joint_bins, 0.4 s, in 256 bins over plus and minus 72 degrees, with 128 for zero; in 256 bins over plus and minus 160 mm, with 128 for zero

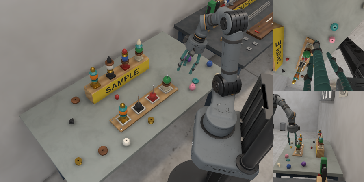R joints 95 -32 11 121 3 58 -33, 240 -372 1000, 21 13 -97, -81 -53 -24, 66. Torso joints 767. Base. Camera 276 707 2027, 14 -63 -76, -98 -22 0

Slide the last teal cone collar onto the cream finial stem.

128 134 141 135 116 101 141 132 128 128 128 128
